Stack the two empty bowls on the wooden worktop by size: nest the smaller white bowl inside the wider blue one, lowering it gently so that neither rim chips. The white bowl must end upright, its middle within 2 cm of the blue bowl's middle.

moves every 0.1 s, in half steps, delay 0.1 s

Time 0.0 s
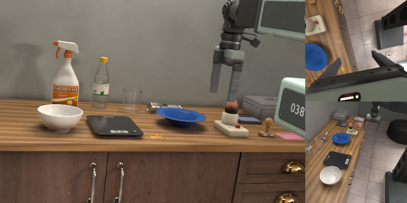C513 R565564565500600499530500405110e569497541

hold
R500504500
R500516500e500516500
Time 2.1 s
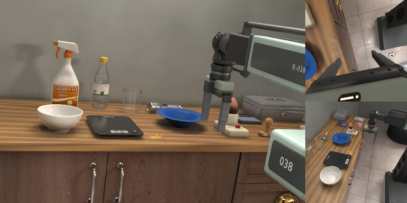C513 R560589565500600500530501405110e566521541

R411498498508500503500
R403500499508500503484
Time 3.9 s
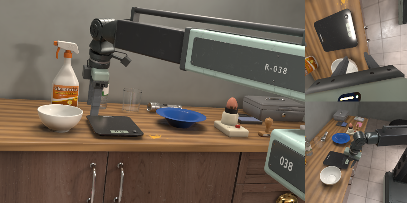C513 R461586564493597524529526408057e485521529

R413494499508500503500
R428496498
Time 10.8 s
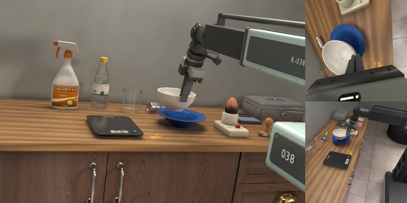C513 R542582616490595529529531409004e552518571

R532498517
R516498509
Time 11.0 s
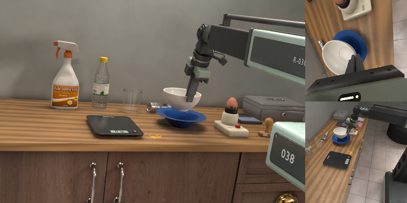C513 R547582619490595530529531409004e557518574

hold
hold
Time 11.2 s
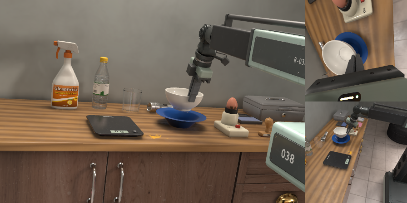C513 R548582620490595530529531409004e559518575

hold
R501500498
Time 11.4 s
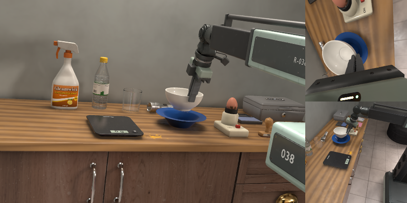C513 R548582620490595530529531409004e559518575

R501508498e500512497
R500524500e498526499
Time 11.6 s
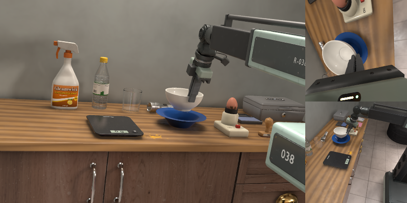C513 R548582620490595530529531409004e559518575

R500540500e498538503
R500550500e496544505
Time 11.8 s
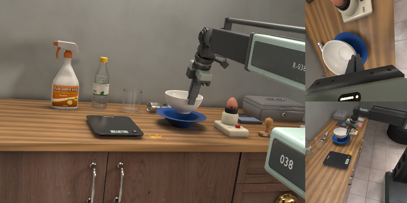C513 R548586620490595530529531409004e559521575

R500552500e496544505
R498548499e498542503
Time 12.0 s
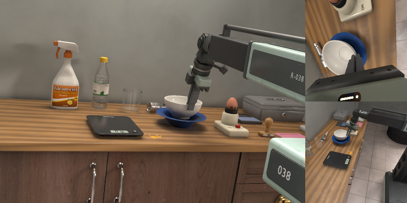C513 R548591620491595529529530409004e559526575

R498538499504500501500e500542493
R500520500e501524496
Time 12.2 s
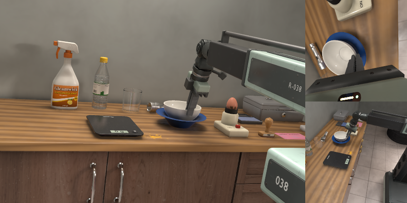C513 R548596620491595529529531409004e558531576

hold
hold
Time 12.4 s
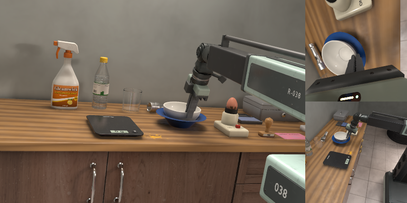C513 R548597620490595531529532410004e559534574

hold
hold
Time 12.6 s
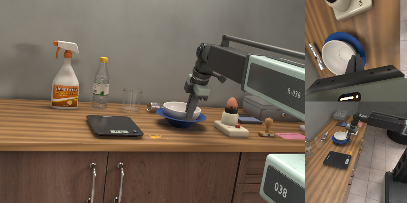C513 R548597620490595530529532410004e559534574

R500502500498500499526
hold
hold
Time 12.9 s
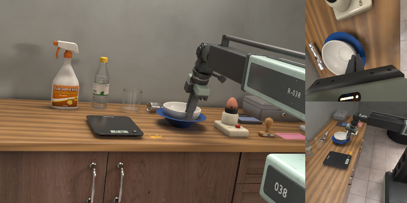C513 R548597620490595530529532410004e559534575

hold
hold
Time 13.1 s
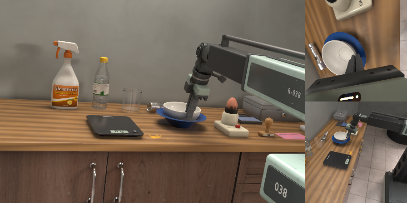C513 R548597620490595530529532410009e559534575

R500500500
hold
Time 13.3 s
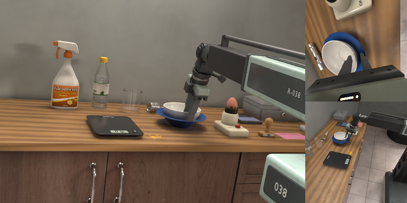C513 R548597620491595530529531409030e559534575

hold
R500498500
R500488500e500488500
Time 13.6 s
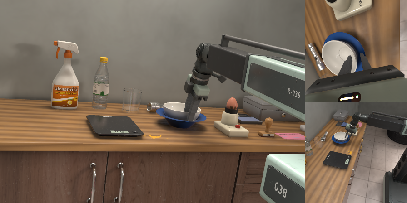C513 R548597620491595530529531409030e559534575

R500472500e500472500
R500456500e500462497
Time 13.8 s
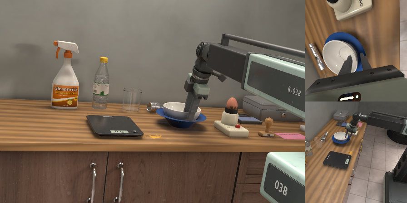C513 R548596620491595530529531409030e559533575

R500446500e502456494
R500444500e502456491
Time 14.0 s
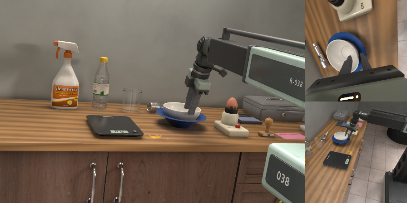C513 R548591620491595530529532410030e559528575

R500444500e502458494
R500446500e501458496
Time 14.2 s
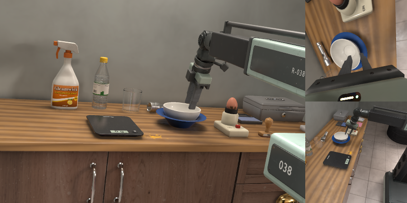C513 R548585620490595531529533410030e559523574

R500448500e500458500
R498450499e499458502
